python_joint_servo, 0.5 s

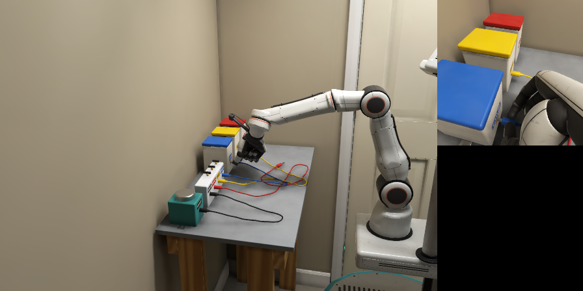R joints -4 10 97 -56 69 107, 695 -72 889, 48 12 -87, -8 -98 -18, 0, tips 22 52 154, 26 79 158, 9 65 88, -15 61 79, -31 60 71. Torso joints 283. Base. Camera 282 1539 1624, 27 -89 -36, -96 -27 -4
arm.servo_j([-0.062, 0.182, 1.688, -0.978, 1.198, 1.873])
arm.gripper.move(0.000)
arm.move_thumb(0.022, 0.052, 0.154)
arm.move_index(0.026, 0.079, 0.158)
arm.move_middle(0.009, 0.065, 0.088)
arm.move_ring(-0.015, 0.061, 0.079)
arm.move_little(-0.031, 0.060, 0.071)
torso.move(0.283)
base.move(0.000, 0.000, 0.000)

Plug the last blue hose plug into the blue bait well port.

arm.servo_j([-0.062, 0.236, 1.618, -0.977, 1.205, 1.858])
arm.move_thumb(0.030, 0.083, 0.134)
arm.move_index(0.033, 0.048, 0.135)
arm.move_ring(-0.015, 0.062, 0.079)
arm.move_little(-0.031, 0.059, 0.072)
